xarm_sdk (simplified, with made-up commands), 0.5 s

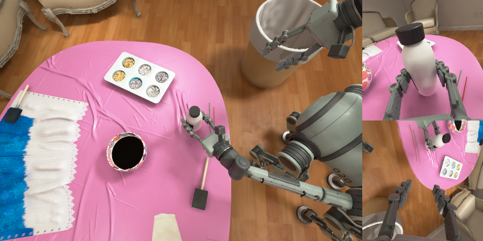R 467 135 294, 38 34 -86, 79 36 49, 56. L 535 381 87, 95 -7 -31, -8 -100 0, 54. Camera 360 547 732, 28 -19 -94, -63 -77 -4
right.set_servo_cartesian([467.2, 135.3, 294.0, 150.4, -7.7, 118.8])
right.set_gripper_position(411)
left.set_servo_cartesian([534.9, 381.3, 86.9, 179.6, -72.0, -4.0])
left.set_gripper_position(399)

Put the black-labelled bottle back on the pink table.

right.set_servo_cartesian([467.1, 135.2, 293.0, 150.9, -7.6, 118.7])
left.set_servo_cartesian([532.0, 397.6, 57.8, 179.6, -72.0, -1.1])
left.set_gripper_position(330)
